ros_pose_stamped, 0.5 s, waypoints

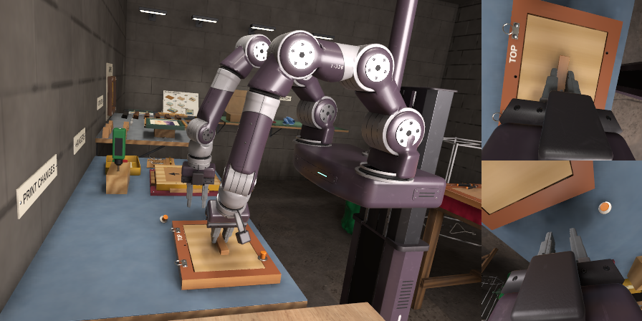R 447 -124 942, -3 -13 -99, 99 -17 -1, 32. L 410 64 922, 1 -53 -85, -100 -2 0, 19. Base. Camera 596 851 1310, -26 -94 -22, -96 25 10
right_pose: {position: {x: 0.4470, y: -0.1241, z: 0.9420}, orientation: {x: 0.762, y: 0.644, z: -0.053, w: 0.039}}
right_gripper: {position: 0.0323}
left_pose: {position: {x: 0.4103, y: 0.0640, z: 0.9221}, orientation: {x: 0.685, y: -0.674, z: 0.198, w: 0.193}}
left_gripper: {position: 0.0190}
base: {forward: 0.0000, left: 0.0000, turn_left: 0.000}

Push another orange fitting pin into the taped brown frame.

right_pose: {position: {x: 0.4331, y: -0.1391, z: 0.9416}, orientation: {x: 0.907, y: 0.417, z: -0.047, w: 0.025}}
left_pose: {position: {x: 0.4096, y: 0.0634, z: 0.9183}, orientation: {x: 0.686, y: -0.674, z: 0.196, w: 0.193}}
left_gripper: {position: 0.0000}
base: {forward: -0.0001, left: -0.0001, turn_left: 0.000}
